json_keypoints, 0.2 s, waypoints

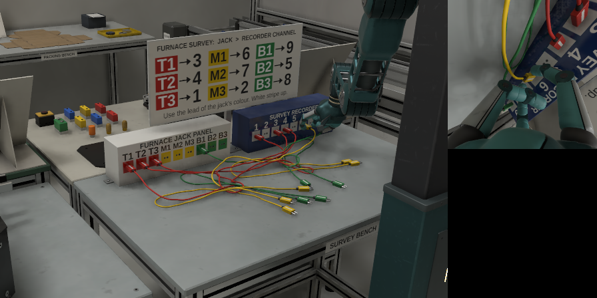R 547 -258 56, 70 2 -72, 72 1 70, 38, tips 0 30 107, 22 13 152, -22 13 152. Base. Camera -768 1016 730, 76 -53 -39, -56 -83 3
{"arm": {"points": [463.6, -259.9, 141.7, 526.6, -258.4, 35.6, 567.9, -257.8, 75.7], "thumb": [0.0, 29.8, 106.6], "index": [22.3, 12.9, 152.1], "middle": [-22.2, 12.8, 152.0]}, "base": [0.0, 0.0, 0.000]}

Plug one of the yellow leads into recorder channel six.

{"arm": {"points": [456.2, -259.8, 141.9, 519.4, -258.0, 35.9, 560.5, -257.5, 76.0], "thumb": [0.0, 29.7, 106.6], "index": [22.0, 12.8, 152.0], "middle": [-22.5, 13.3, 151.7]}, "base": [0.3, 0.0, 0.001]}
